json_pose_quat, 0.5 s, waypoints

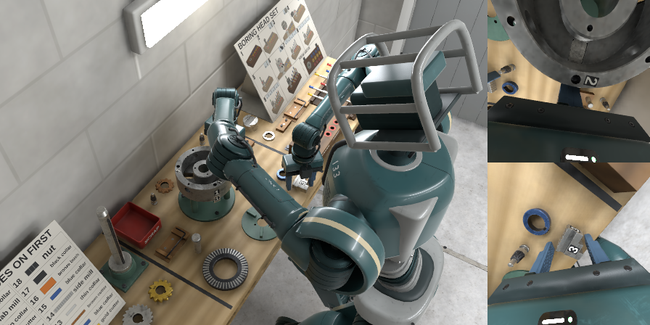R 292 -173 12, 0 1 -100, -72 -69 0, 59. L 507 -89 94, 0 11 -99, 100 1 0, 0. Base. Camera -70 725 1219, 35 -55 -76, -85 -53 0
{"right": {"position": [0.292, -0.173, 0.012], "rotation": [0.003, -0.921, 0.391, 0.002], "gripper": 0.059}, "left": {"position": [0.507, -0.089, 0.094], "rotation": [0.038, -0.703, -0.709, -0.037], "gripper": 0.000}, "base": [0.000, 0.000, 0.000]}

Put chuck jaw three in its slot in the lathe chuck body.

{"right": {"rotation": [0.003, -0.921, 0.390, 0.002], "gripper": 0.038}, "left": {"position": [0.507, -0.088, 0.094]}}
